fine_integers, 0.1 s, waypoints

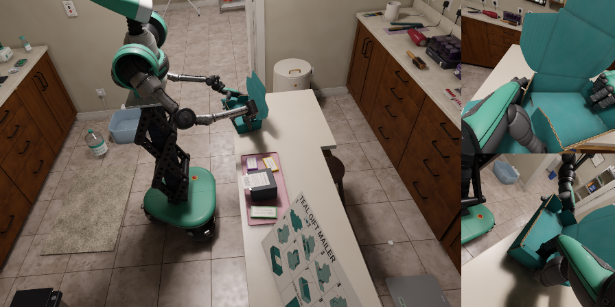R 492 -129 908, 16 2 -99, -26 97 -3, 6, tips 15 34 125, 23 55 124, 6 54 123, -10 44 55, -22 42 51. L 441 61 916, 20 -73 -65, -96 -29 3, 96, tips 10 34 109, 21 -124 112, 4 -126 111, -12 -122 112, -30 -124 85. Base. Camera 409 -1493 2007, -2 73 -68, 100 -5 -8
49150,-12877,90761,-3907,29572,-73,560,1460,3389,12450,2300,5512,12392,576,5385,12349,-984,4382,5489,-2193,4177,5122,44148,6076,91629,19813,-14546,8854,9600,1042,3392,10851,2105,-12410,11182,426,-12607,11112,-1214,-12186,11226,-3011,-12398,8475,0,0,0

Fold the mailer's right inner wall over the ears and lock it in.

48969,-12903,90309,-3712,29680,-20,0,1669,4851,12040,2277,5469,12299,558,5092,12234,-991,4355,5597,-2172,4099,5161,44352,5891,91627,19837,-14413,8893,9600,1553,2902,11197,2112,-12310,11246,425,-12590,11123,-1221,-12166,11242,-2987,-12228,8663,-7,20,9
